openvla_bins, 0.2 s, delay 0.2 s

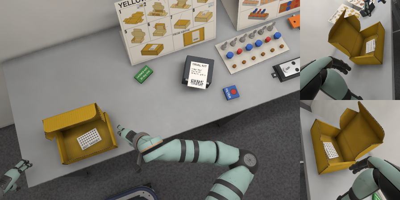R -79 147 960, -2 26 97, -79 -60 14, 78, tips 13 -6 105, 18 85 106, 3 85 105. L -446 270 894, 1 22 97, -34 92 -21, 73, tips 12 3 105, 18 -82 105, 3 -83 105. Base. Camera 1932, 0 -28 -96

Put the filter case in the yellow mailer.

129 127 126 129 127 126 248 128 128 128 128 128 128 128 128 128 128 128 128 128 128 128 231 128 128 128 128 128 128 128 128 128 128 128 128
